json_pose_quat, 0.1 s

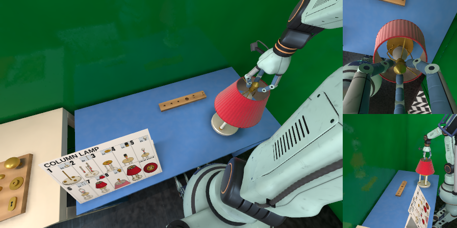R 281 -252 376, 0 0 -100, -29 -96 0, 33, tips 0 -25 147, 21 12 147, -22 12 147. Base. Head -18 61. Camera 35 190 793, 46 -15 -87, -31 -95 0
{"arm": {"position": [0.281, -0.252, 0.376], "rotation": [0.002, -0.989, 0.147, 0.002], "gripper": 0.033, "thumb": [0.000, -0.025, 0.147], "index": [0.021, 0.012, 0.147], "middle": [-0.022, 0.012, 0.147]}, "base": [0.000, 0.000, 0.000], "head": [-0.319, 1.059]}

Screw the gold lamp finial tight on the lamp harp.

{"arm": {"position": [0.281, -0.253, 0.376], "rotation": [0.001, -0.995, -0.097, 0.002], "thumb": [0.000, -0.024, 0.147]}, "head": [-0.316, 1.059]}
